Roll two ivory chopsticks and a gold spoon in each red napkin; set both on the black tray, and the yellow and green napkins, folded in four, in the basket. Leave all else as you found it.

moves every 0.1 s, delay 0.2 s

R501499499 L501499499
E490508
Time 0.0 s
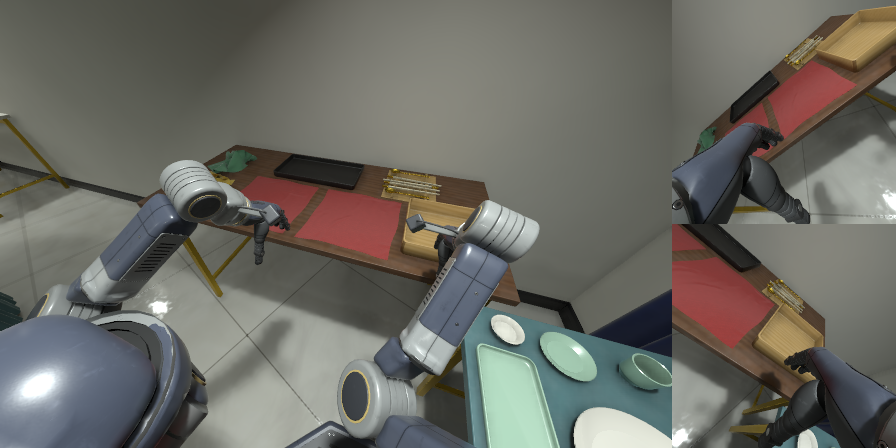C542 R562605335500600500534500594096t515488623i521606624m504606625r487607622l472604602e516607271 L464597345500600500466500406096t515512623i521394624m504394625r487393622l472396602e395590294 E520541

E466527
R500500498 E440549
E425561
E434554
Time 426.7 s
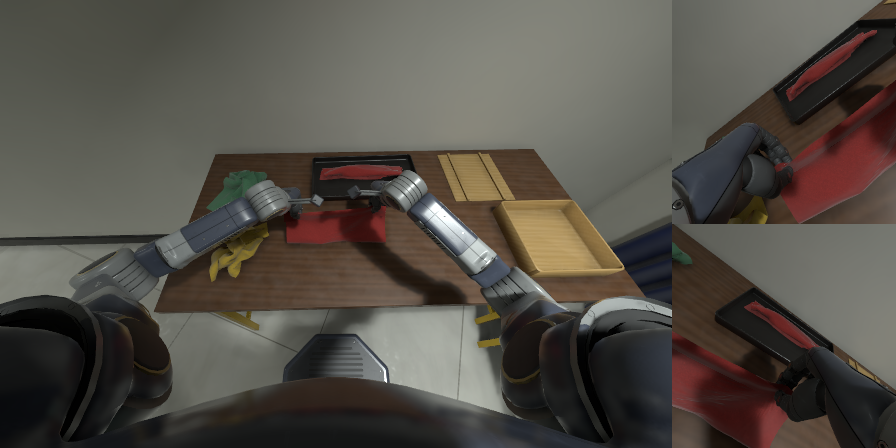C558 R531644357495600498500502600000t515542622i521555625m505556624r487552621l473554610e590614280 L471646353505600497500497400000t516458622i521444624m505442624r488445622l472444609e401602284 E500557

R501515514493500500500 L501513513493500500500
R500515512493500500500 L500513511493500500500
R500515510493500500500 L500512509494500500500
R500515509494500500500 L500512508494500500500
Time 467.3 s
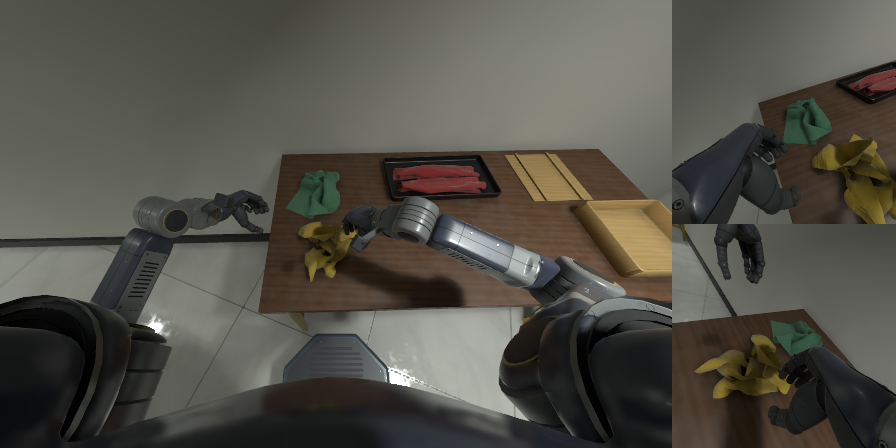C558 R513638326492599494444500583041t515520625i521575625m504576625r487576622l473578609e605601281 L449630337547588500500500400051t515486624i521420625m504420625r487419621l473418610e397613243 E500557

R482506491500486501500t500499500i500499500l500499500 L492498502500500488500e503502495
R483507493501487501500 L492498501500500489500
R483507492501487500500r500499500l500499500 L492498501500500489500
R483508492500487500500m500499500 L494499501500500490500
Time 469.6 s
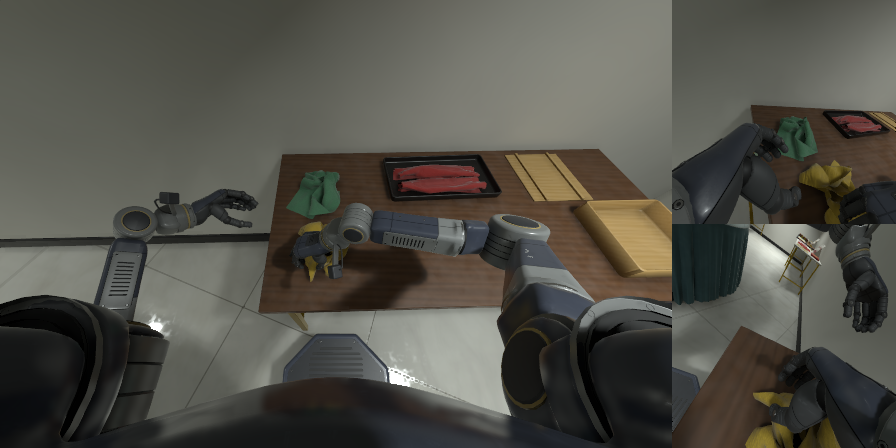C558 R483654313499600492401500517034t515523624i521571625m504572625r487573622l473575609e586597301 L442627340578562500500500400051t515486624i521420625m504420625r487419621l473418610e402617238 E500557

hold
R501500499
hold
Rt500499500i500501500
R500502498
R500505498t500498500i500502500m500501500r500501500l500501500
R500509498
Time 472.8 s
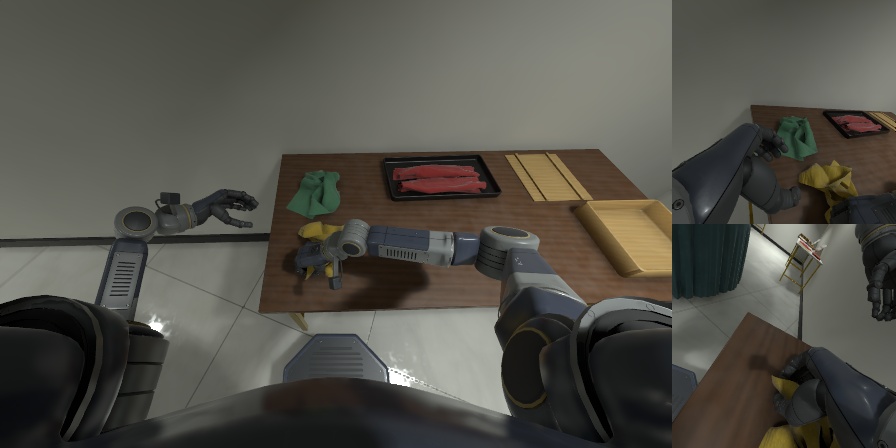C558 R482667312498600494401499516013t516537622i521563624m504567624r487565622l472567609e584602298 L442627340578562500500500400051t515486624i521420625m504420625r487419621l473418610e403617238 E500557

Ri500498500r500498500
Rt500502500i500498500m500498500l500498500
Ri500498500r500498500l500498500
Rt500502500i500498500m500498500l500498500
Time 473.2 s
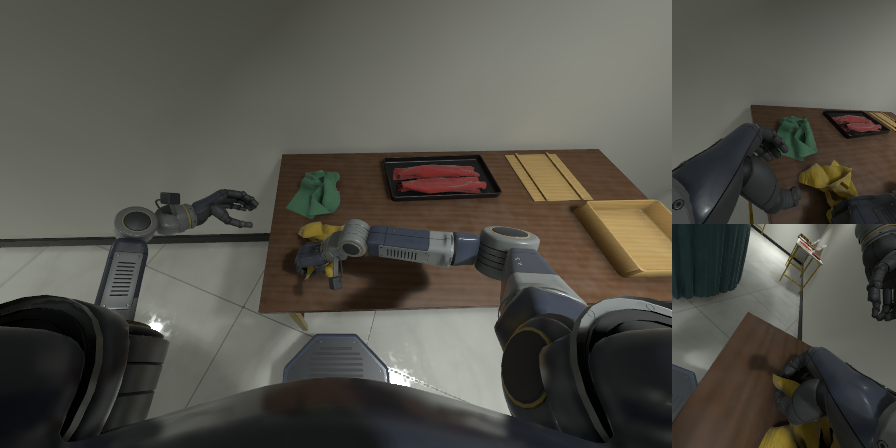C558 R482667312498600494401499516006t516541621i521559623m504563624r487561622l472563609e585602298 L442627340578562500500500400051t515486624i521420625m504420625r487419621l473418610e403617238 E500557

Rt500502500i500498500m500498500r500498500l500498500
Rm500498500r500498500l500498500
Rt500502500i500498500m500498500r500498500l500498500
Rt499500500i500499500r500498500l500498500
hold
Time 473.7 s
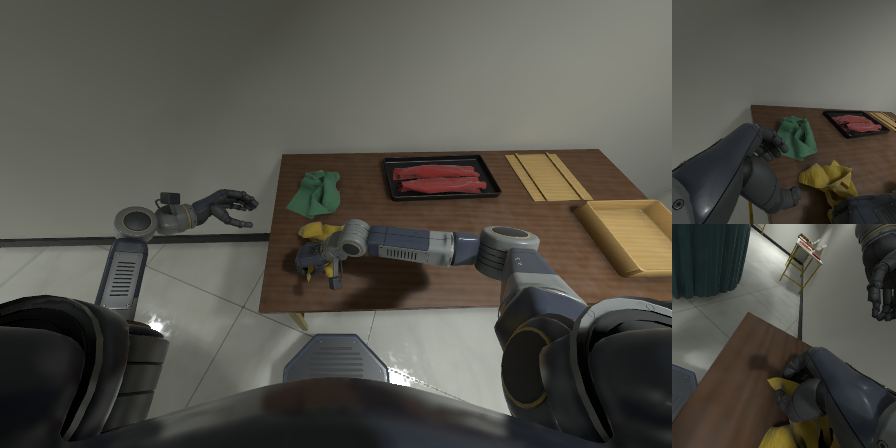C558 R482667312498600494401499516001t517543621i521557624m504560624r487558622l472560609e585602298 L442627340578562500500500400051t515486624i521420625m504420625r487419621l473418610e403617238 E500557

Rt500503499i500497500m500498500r500498500l500498500
Rl500499500
Rl500499500
Rt500504499i499497499m500498500r500499500l500499500
Ri499496499
Rr500499500l500499500
Rt501505499m500499500r500499500l500499500
Ri500495498r500499500l500498500
R501499499m500498499r500499500
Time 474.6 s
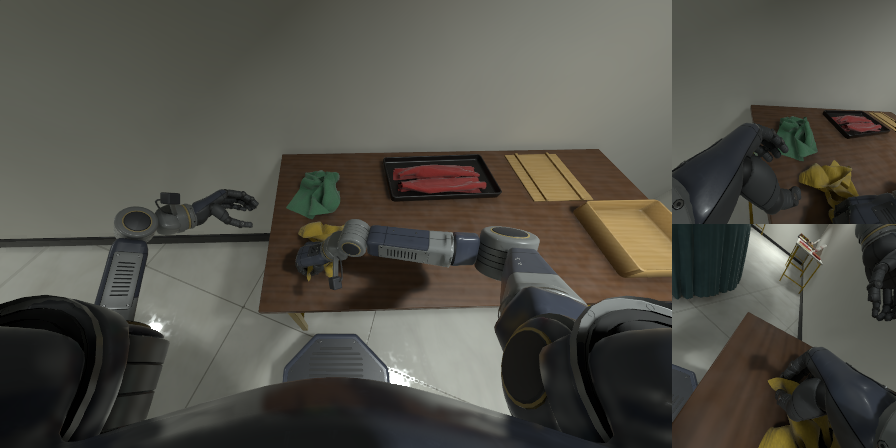C558 R482667312498600494401499516000t516544622i521556625m504556624r487554622l472556609e585602298 L442627340578562500500500400051t515486624i521420625m504420625r487419621l473418610e403617238 E500557

R501497499t501506498r500498500
R501495500
R500493501
R500492501
R500492500
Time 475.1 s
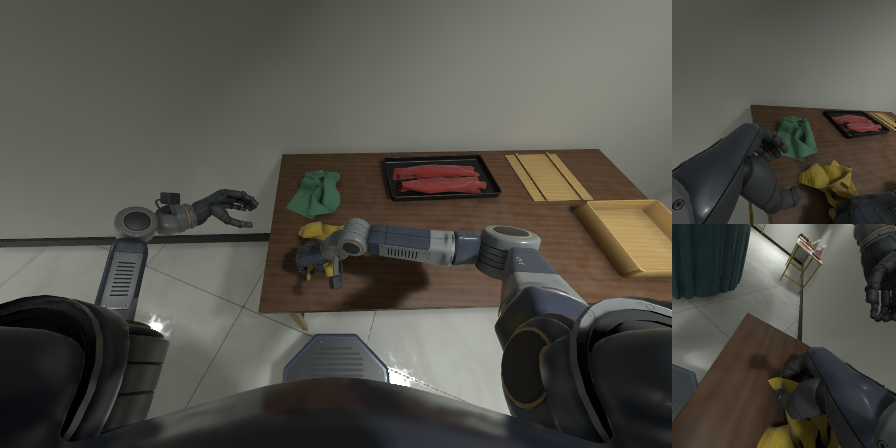C558 R482665313498600494401499516000t516544622i521556625m504556624r487552622l472555609e585602298 L442627340578562500500500400051t515486624i521420625m504420625r487419621l473418610e402617238 E500557

R501490501499501500500
R503487502499502501500
R505484503498503502500
R506481504497504503500
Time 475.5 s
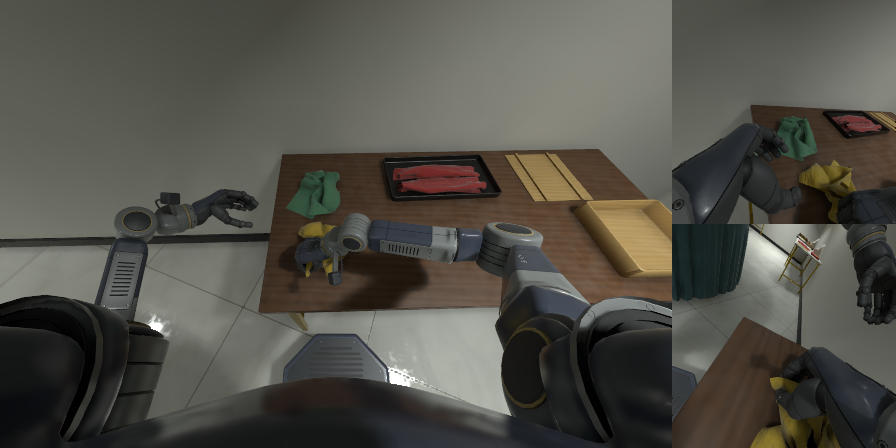C558 R482661313498600493402499517000t516544622i521556625m504556624r487552622l472555609e585601299 L442627340578562500500500400051t515486624i521420625m504420625r487419621l473418610e403617238 E500557

R507479505495505504500e511492499
R509478506495506504500
R510477506495506504500
R509477505494506504500
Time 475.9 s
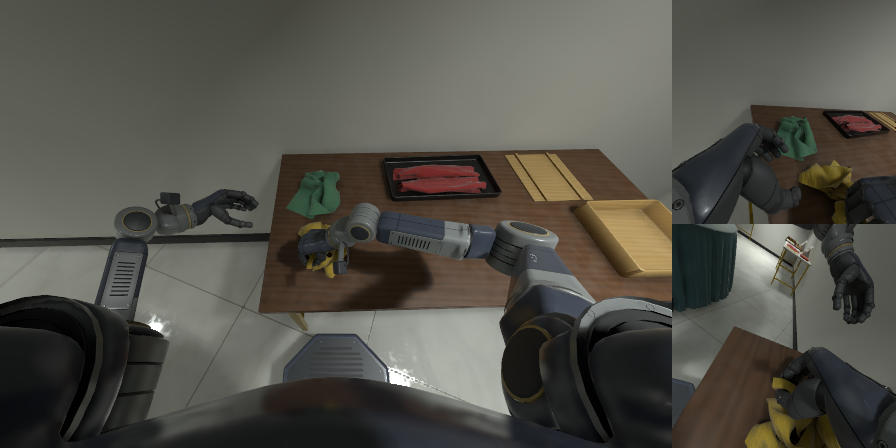C558 R485653316492599488403495524000t516544622i521556625m504556624r487552622l472555609e589598299 L442627340578562500500500400051t515486624i521420625m504420625r487419621l473418610e403617238 E500557

R509478506494506504500
R509480506495506504500
R508482505496505504500
R507484503496504503500
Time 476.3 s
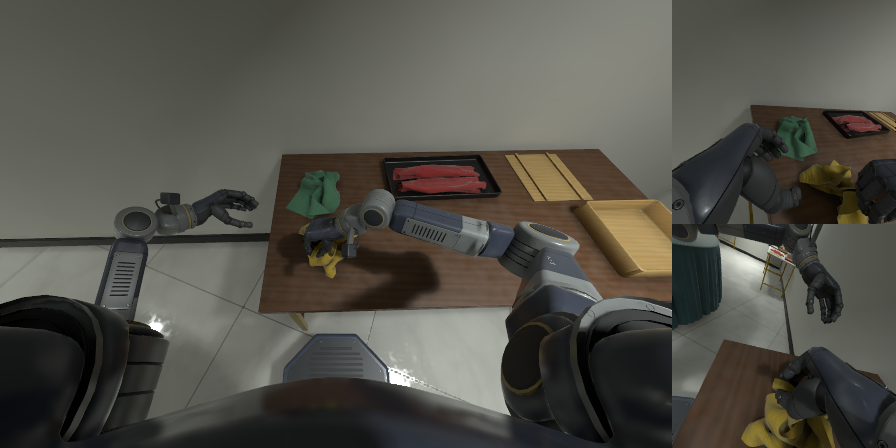C558 R488643318485597481406492534000t516544622i521556625m504556624r487552622l472555609e594597296 L442627340578562500500500400051t515486624i521420625m504420625r487419621l473418610e402617238 E500557

R505489502497503502500
R503493501498503501500
L500499499
hold
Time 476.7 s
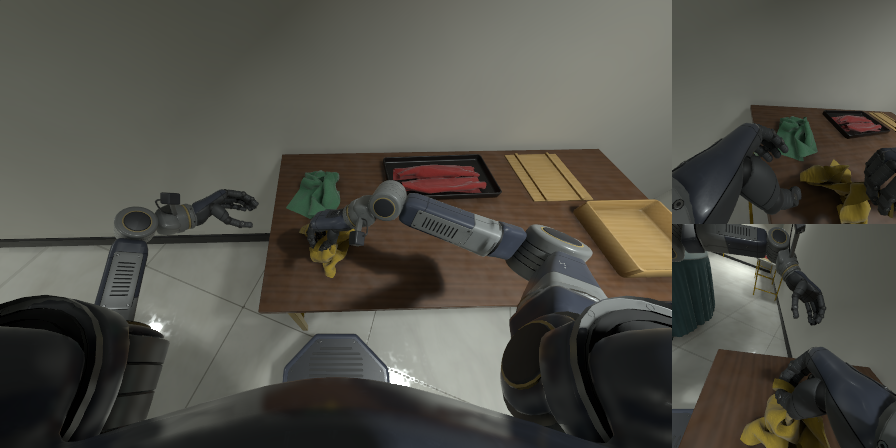C558 R490638320480595477409490539000t516544622i521556625m504556624r487552622l472555609e597596294 L442627340578562500500500400051t515486624i521420625m504420625r487419621l473418610e402617238 E500557

hold
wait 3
R502497500499500501500
R503494501499501502500
R505490502498503503500e505497497
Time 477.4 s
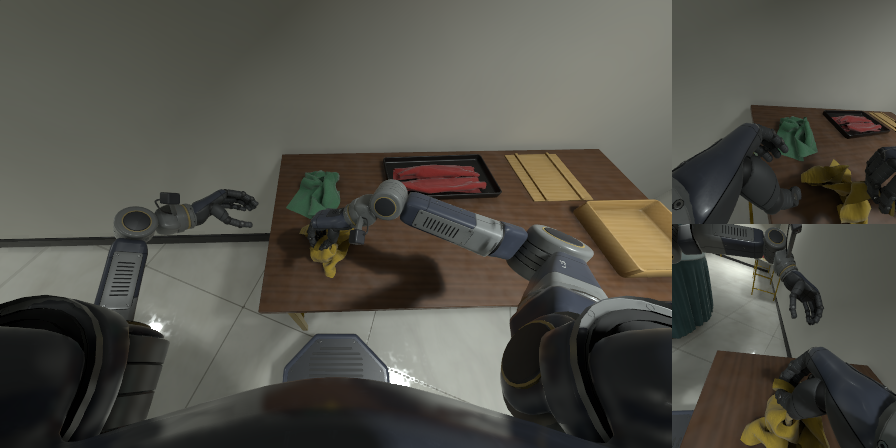C558 R491637320479595477409490541000t516544622i521556625m504556624r487552622l472555609e597596294 L442627340578562500500500400051t515486624i521420625m504420625r487419621l473418610e402617238 E500557

R506485502497504504500
R508481504497505504500
R510478504496506505500
R511475506495508507500
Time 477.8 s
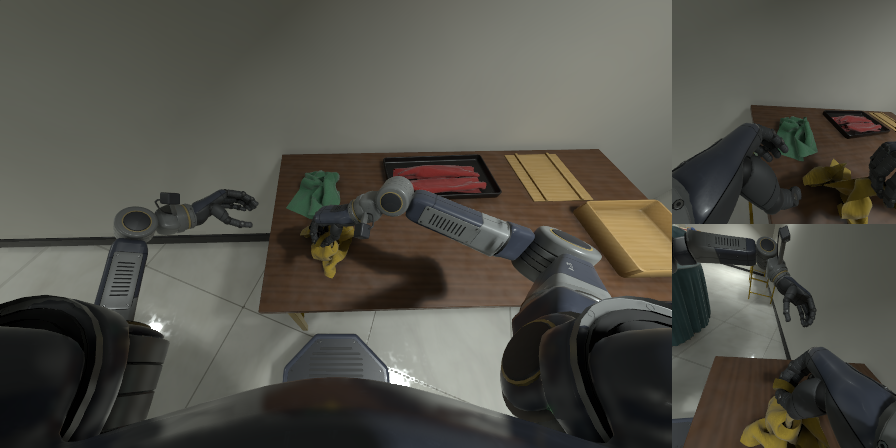C558 R492633321475593475411488544000t516544622i521556625m504556624r487552622l472555609e600595292 L442627340578562500500500400051t515486624i521420625m504420625r487419621l473418610e402617238 E500557

R511472506495508508500
R512471506494508508500e510498490
R513470506494509508500e511496490 L502499499500500499500i500499500m500499500l500499500
R514468507494509508500 L503499499500500498500
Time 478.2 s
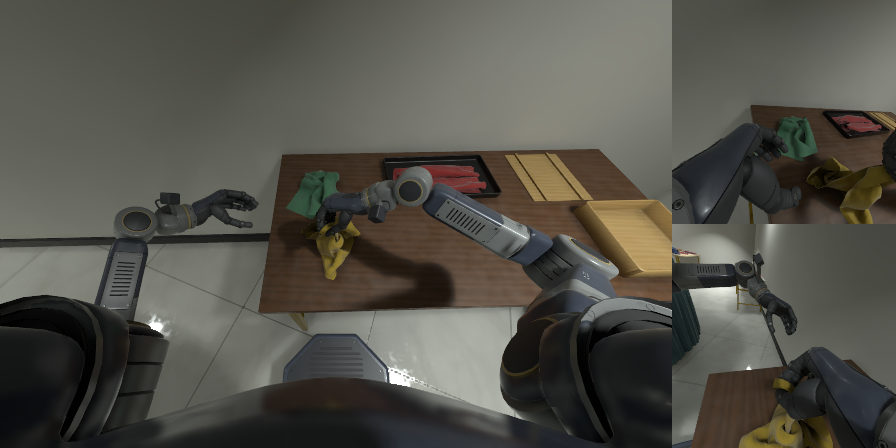C558 R496622324463589472418483555000t516544622i521556625m504556624r487552622l472555609e604596287 L442627340578562500500500400051t515486624i521420625m504420625r487419621l473418610e402617238 E500557

R513468506494509508500 L504499499500500498500t500501500r500499500
R513469506495509509500 L504499498500500497500
R512471506496508509500 L506499498500500496500i500499500m500499500r500499500l500499500
R511472505496508508500e506497492 L506500499500500495500
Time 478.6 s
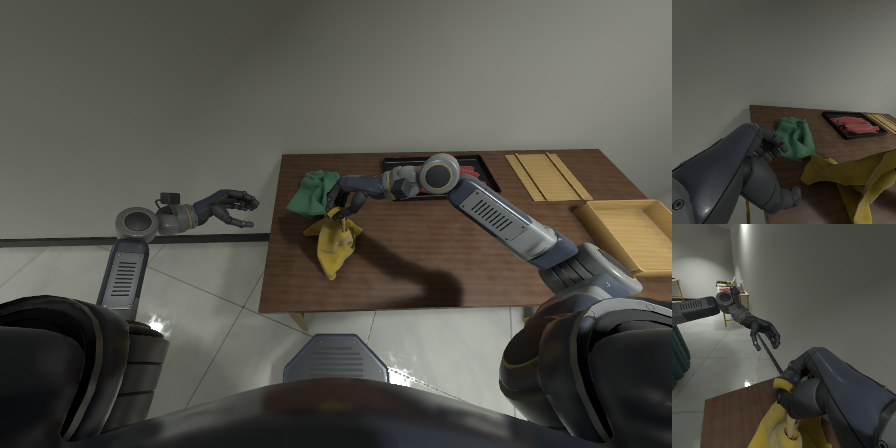C558 R501608327449580470429479567000t516544622i521556625m504556624r487552622l472555609e608595283 L443627340580560500501500400052t515487624i521420625m504419625r487419621l472417610e403618238 E500557

R511473505496507507500e507495493 L507500500500500495500t500501500r500499500
R511474504497507507500e505498493 L507499499500500495500
R510475504497507507500e506500492 L508499499501500494500t500501500i500499500m500499500r500499500l500499500
R510473504498508508500e505499493 L509499499501500493500
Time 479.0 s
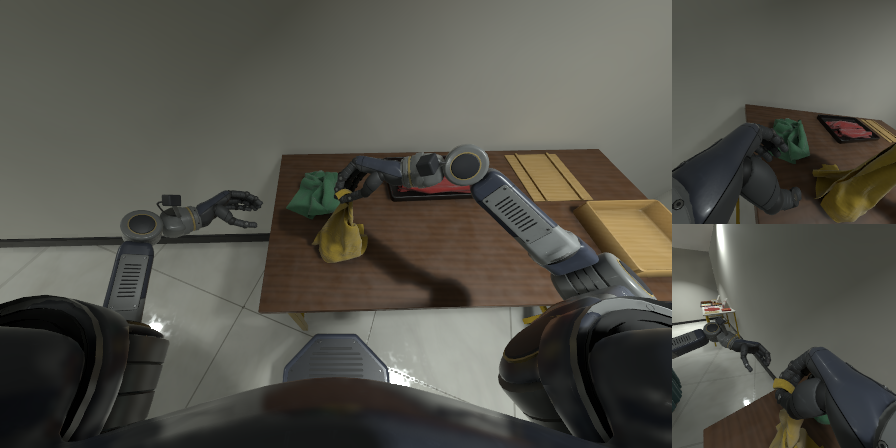C558 R505596330436572473440476576000t516544622i521556625m504556624r487552622l472555609e611594278 L446627340584555500500500400054t515487624i521419625m504419625r487418621l472416610e406620238 E500557

R511471504498508508500m500499500e505499492 L509499499500500493500t500501500i500499500m500499500r500499500
R512470504498508509500e503499493 L509499499500500493500
R512470504498508509500e504498493 L509500499500500493500t500502500i500499500m500499500r500499500l500499500
R511470504498508509500e505497494 L509500499500500493500r500499500
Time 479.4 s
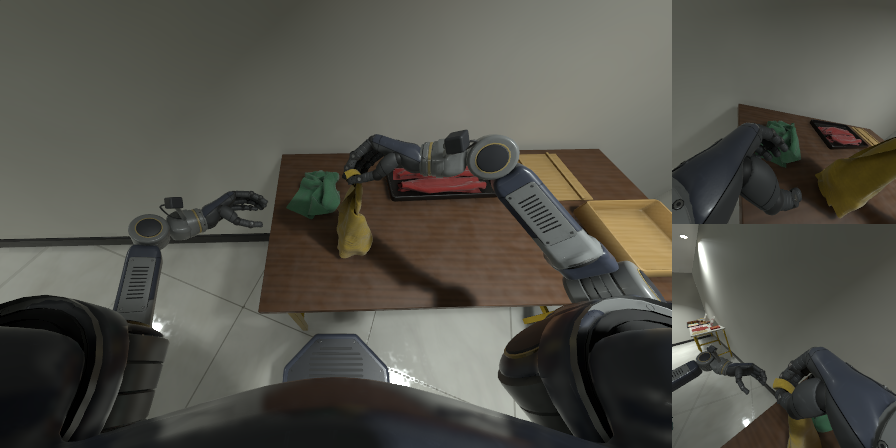C558 R510584332425563478452472583000t516544622i521556625m504556624r487552622l472555609e613594275 L450626340589546500500500400055t515488624i521418625m504418625r487417621l472415610e409622238 E500557

R511469504498508509500e505496494 L509499499500500494500i500498500m500499500r500499500
R511470504498508509500e505495495 L509499499500500494500m500499500r500499500
R511470503498508509500 L509499499500500493500t501501500m500499500r500499500l500499500
R511471503498508509500 L509500499500500493500m500499500
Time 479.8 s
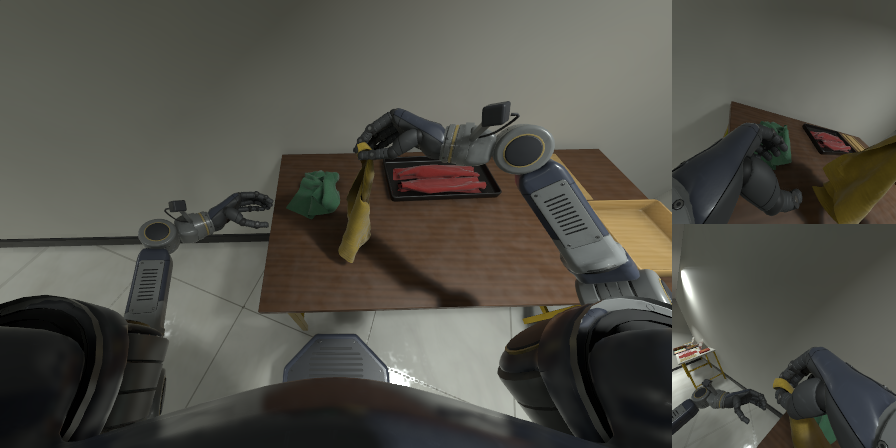C558 R514570335415551486467470589000t516544622i521556625m504556624r487552622l472555609e615592272 L454626340593537500500500400058t514490624i521417625m504417625r487416621l472414610e413625238 E500557

R510472503498508509500 L509499498500500494500t500501500m500499500r500499500
R509475503498507508500 L508499498500500494500
R508476502499507507500 L507499499500500495500t500501500i500499500m500499500r500499500e505502500
R507478502499506506500 L506500499500500496500e504501500
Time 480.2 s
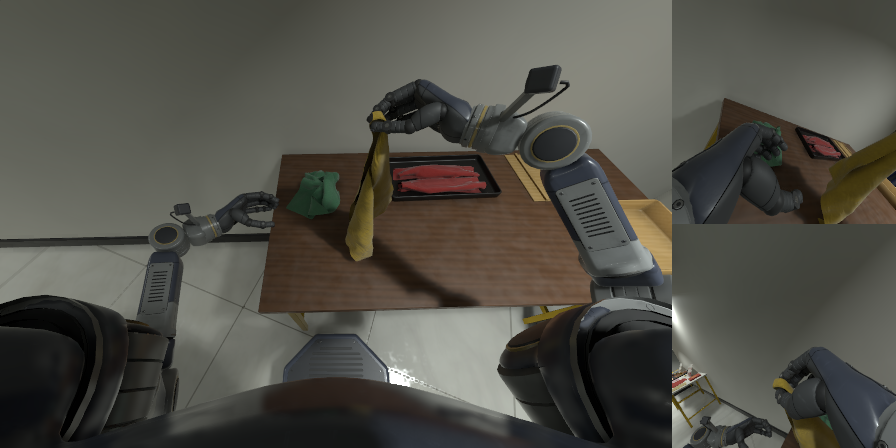C558 R519557337408539496483469594000t516544622i521556625m504556624r487552622l472555609e617590270 L458625340596528500500500400060t515491624i521416625m504416625r487415621l472413610e418627237 E500557

R506480502499505506500 L505500499500500496500l501499500e505502500
R506484501499504505500 L504500499500500496500
R505487500499504504500e504492498 L503500499500500497500
R503490500500503503500e504492498 L503499499l500499499
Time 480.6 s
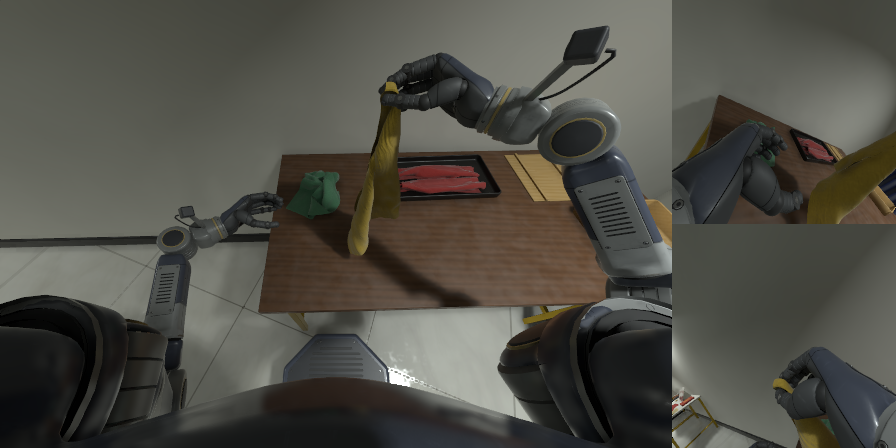C558 R522547339405530504494470595000t516544622i521556625m504556624r487552622l472555609e619586269 L461625340598521500500500400061t515491624i521415625m504415625r487415621l472412610e421628237 E500557

R501494500 L502499499501500499500l499498499
hold
R500499499500500501500 Ll499497499
hold
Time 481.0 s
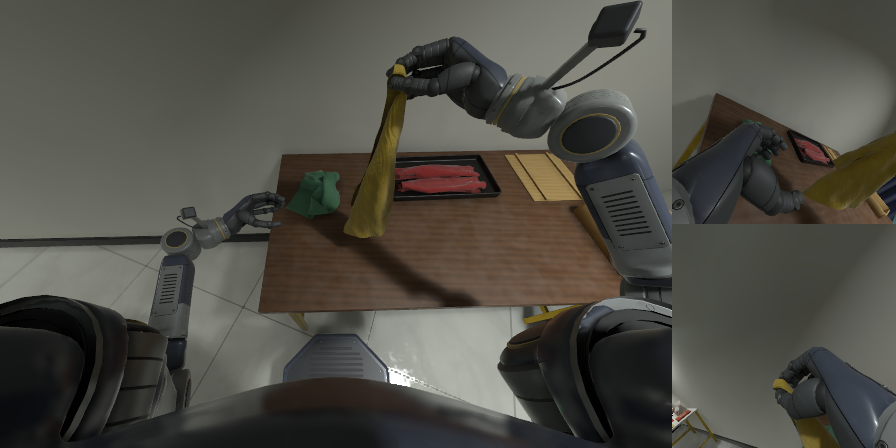C558 R523543340404526507499470595000t516544622i521556625m504556624r487552622l472555609e621583268 L462625340598518500500500400061t515491624i521415625m504415625r487415621l473413610e422629237 E500557

hold
hold
hold
hold
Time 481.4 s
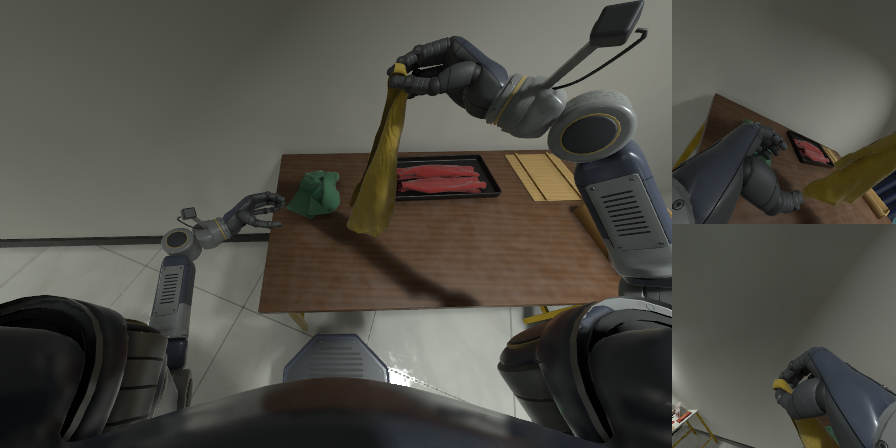C558 R524542340403525507500470596000t516544622i521556625m504556624r487552622l472555609e621583268 L462625340598517500500500400061t515491624i521415625m504415625r487415621l473413610e423629237 E500557

hold
hold
R498499499
L499499499
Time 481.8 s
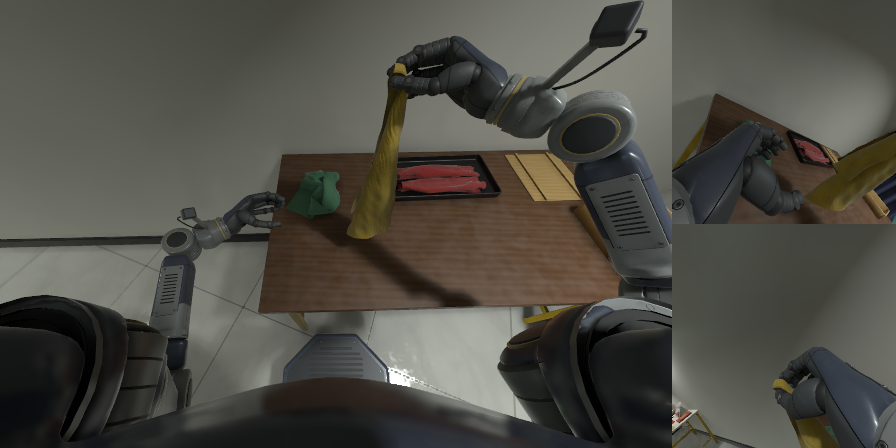C558 R524542340403525507500470596000t516544622i521556625m504556624r487552622l472555609e621584268 L462625340598517500500500400061t515491624i521415625m504415625r487415621l473413610e423629237 E500557

R499500498
hold
L500500498
hold
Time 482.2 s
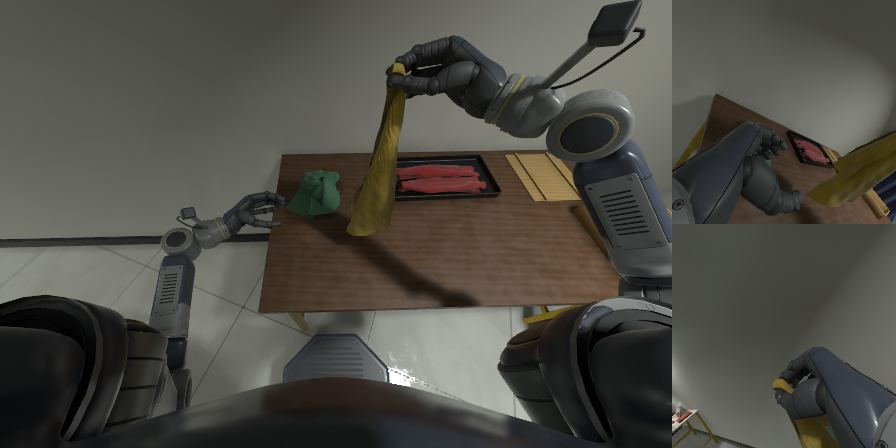C558 R523542340403525507500470596000t516544622i521556625m504556624r487552622l472555609e621583268 L462625340598517500500500400061t515491624i521415625m504415625r487415621l473413610e422629237 E500557

hold
hold
hold
hold
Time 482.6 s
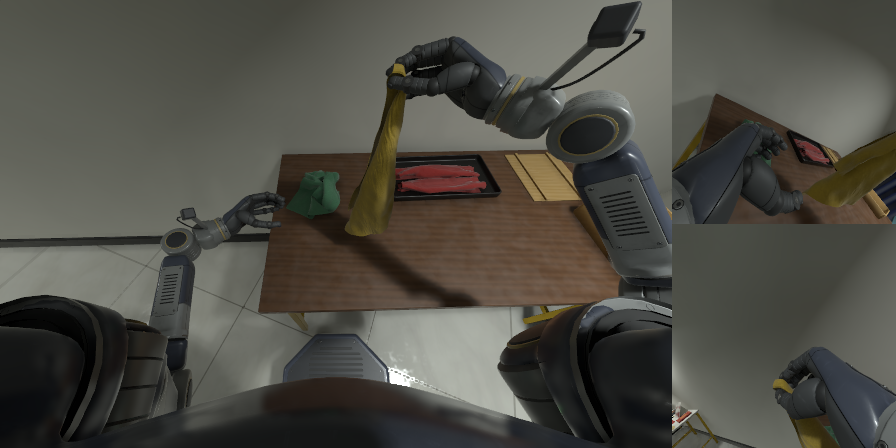C558 R523543340403525507500470596000t516544622i521556625m504556624r487552622l472555609e621583268 L462625340598517501500500400061t515491624i521415625m504415625r487415621l473413610e423629237 E500557

hold
hold
hold
hold
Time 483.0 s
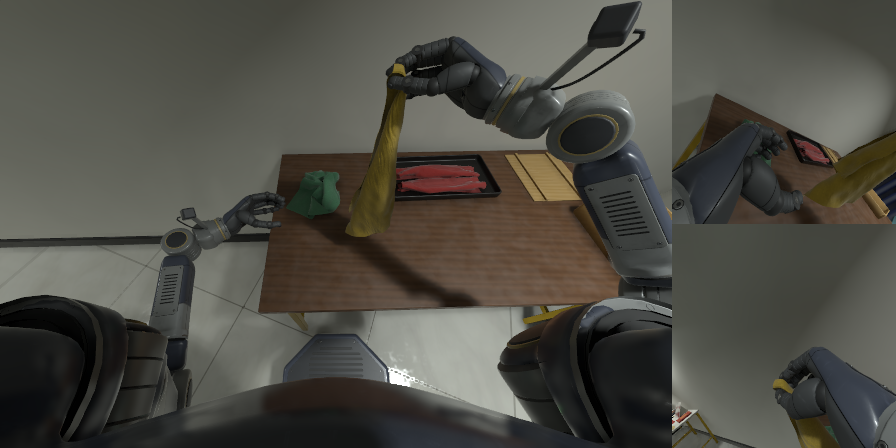C558 R523543340403525507500470596000t516544622i521556625m504556624r487552622l472555609e621583268 L462625340598517500500500400061t515491624i521415625m504415625r487415621l473413610e423629237 E500557

hold
hold
hold
hold
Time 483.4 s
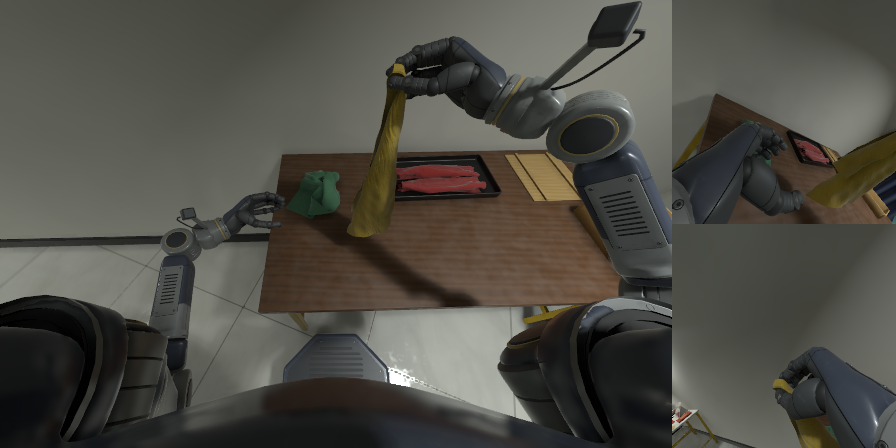C558 R523543340403525507500470596000t516544622i521556625m504556624r487552622l472555609e621583268 L462625340598517500500500400061t515491624i521415625m504415625r487415621l473413610e423629237 E500557

hold
hold
hold
hold
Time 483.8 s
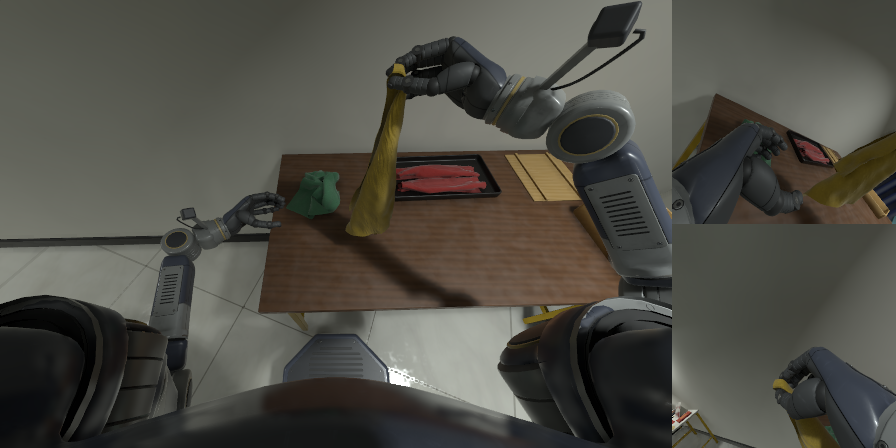C558 R523543340403525507500470596000t516544622i521556625m504556624r487552622l472555609e621583268 L462625340598517500500500400061t515491624i521415625m504415625r487415621l473413610e423629237 E500557

hold
hold
hold
hold
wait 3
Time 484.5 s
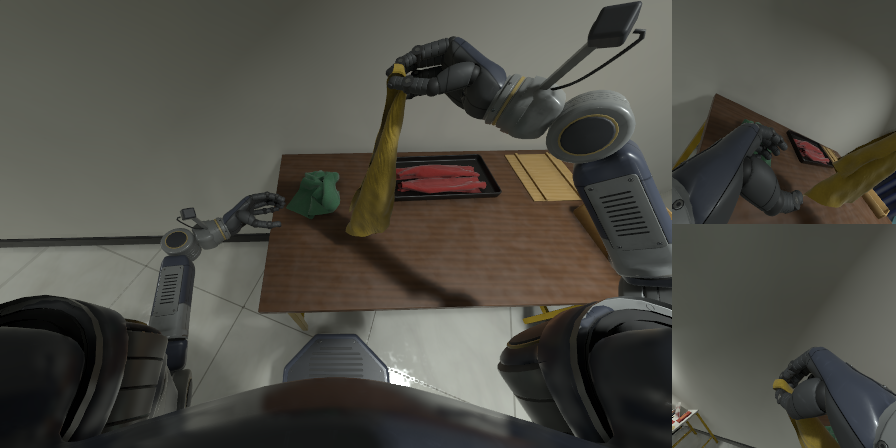C558 R523543340403525507500470596000t516544622i521556625m504556624r487552622l472555609e621583268 L462625340598517500500500400061t515491624i521415625m504415625r487415621l473413610e423629237 E500557

hold
R500499499500501499500 L500499499
R500499499500502499500 L502499500
R500499499500503500500 L503498500500499500500
R500500498500504501500 L505498500500498500500l500502500
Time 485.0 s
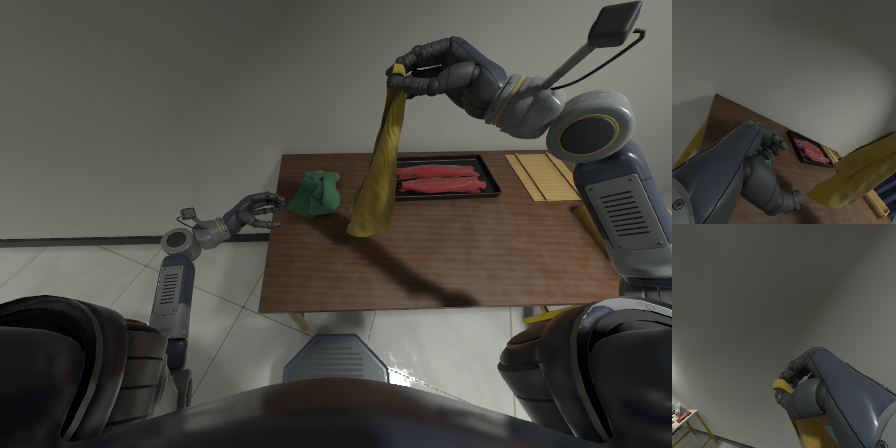C558 R523542340404526508500471596000t516544622i521556625m504556624r487552622l472555609e621583268 L462625340598517500500500400061t515491624i521415625m504415625r487415621l473413610e423629237 E500557

R501500499500505500500 L506498501500498500500
R501500499500506500500 L508497502500498500500t500499500i500501500m500501500r500501500l499498499
R501500499500507500500 L509497502500498500500l499496499
R501499499500508500500l500499500e504488496 L510497502500497500500t500498500m500500501l499496498
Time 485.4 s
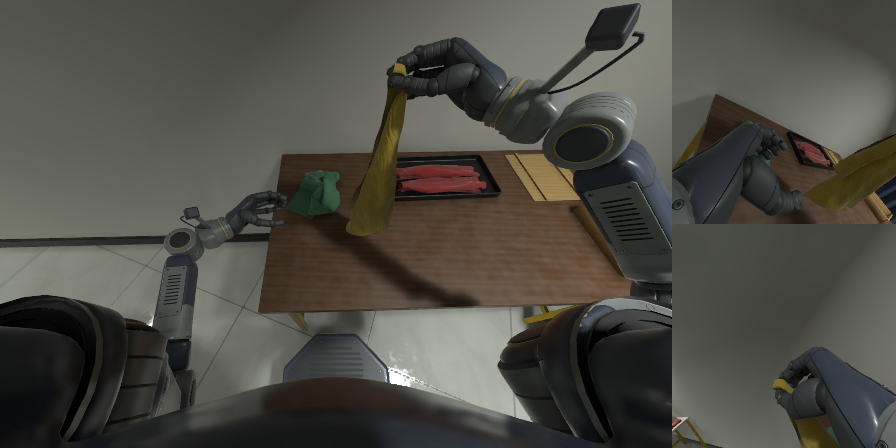C558 R524543340404525513506471595000t516544622i521556625m504556624r487552622l472555609e622581267 L464624341598517503503500400061t515491624i521415625m504415625r487415621l473417611e424629237 E500557

R501499499500509500500 L511496502500497500500i500501500m500501500r500501500l500498499
R501499499500510500500 L512495503500497500500m500501500r500502500l500497499
R501499500500510500500 L512495503500497500500t500495500i500503500m500502499l499498498
R501500500500511500500 L513496503500496499500t500499500i500501500m501500500l499496498e506501499
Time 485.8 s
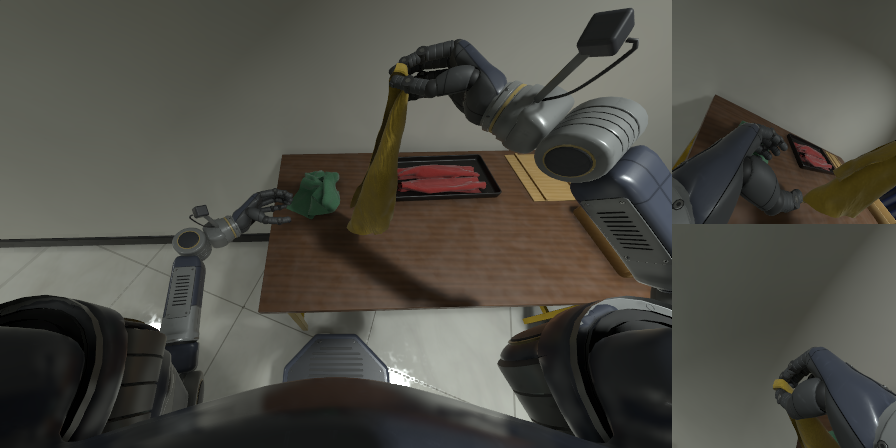C558 R524543341406526523515471594000t516544622i521556625m504556624r487552622l472554609e624577265 L468623342598517506506500400060t515490624i521416625m504415626r487415621l473416611e428630237 E500557

R501499500500511500500 L513496503500496500500t500495500i500503500m500501500r500501500l499500499e498499498
R501499499500511500500 L513495503500496500500t500500501i499500500m500500501r500502500l500501500e490497499
R501499499500511500500 L514495503500497500500t500495500i500503500m500501500l500502500e486496500
R501499500500511500500 L514496503500497500500t500501500i500501500m500503500l500502500e485496502
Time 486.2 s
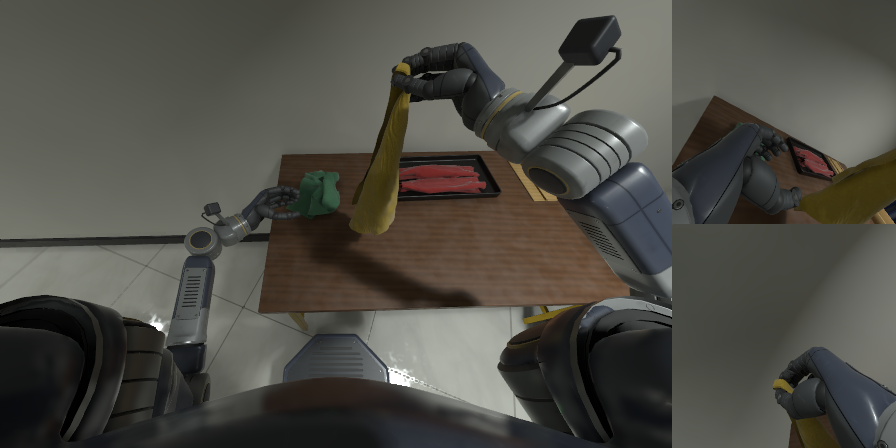C558 R525543342412526539532471590000t516544622i521556625m504555624r487552622l473554609e621580269 L474621344598517511512500401054t515487624i521418625m504417625r487417621l473415609e429631236 E500557

R501500500500511499500 L513495503501496500500t500496499i500502500m500501499e484495503
R501500500500511499500 L513495504500496500500t500501500m500503500r500501500l500501500e485495504
R500499500501510500500 L513496503500496500500e489496506
R500499500500510500500 L512496503500497500500i500501500r500502500l500501500e493498506
